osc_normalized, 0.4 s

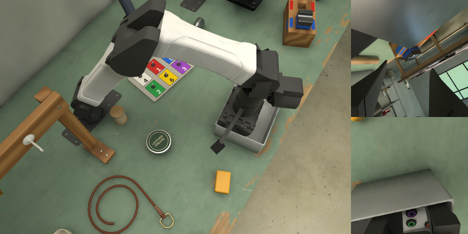R 428 -138 20, -9 3 -100, -99 -14 9, 34. L 299 305 144, 76 -7 -65, 54 63 56, 75. Camera 501 -428 701, -30 33 -90, 82 57 -6

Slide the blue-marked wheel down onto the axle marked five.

[0.008, 0.001, -0.013, 0.004, -0.010, 0.001, 0.22, 0.000, 0.000, 0.000, 0.000, 0.000, 0.000, -1.00]
